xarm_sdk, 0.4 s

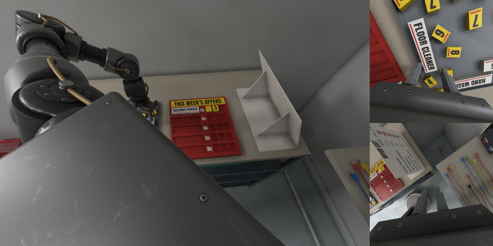R 624 -274 470, 23 19 -96, 47 -88 -6, 20. L 282 493 74, 0 0 -100, -36 93 0, 48. Base. Head 44 58. Camera 100 49 719, 38 37 -85, 70 -72 0
right.set_servo_cartesian([623.7, -273.5, 470.4, -176.4, -16.8, 26.8])
right.set_gripper_position(156)
left.set_servo_cartesian([282.2, 492.5, 73.8, -179.8, -0.2, -159.1])
left.set_gripper_position(369)
base.move(0.0, 0.0, 0.0)
head.move(44.1, 57.7)

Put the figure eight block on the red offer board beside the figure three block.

right.set_servo_cartesian([623.8, -273.7, 470.4, -176.4, -16.8, 26.8])
left.set_servo_cartesian([225.1, 527.4, 55.8, -179.9, -0.1, -147.6])
base.move(0.1, 0.0, 0.0)
head.move(44.0, 57.7)
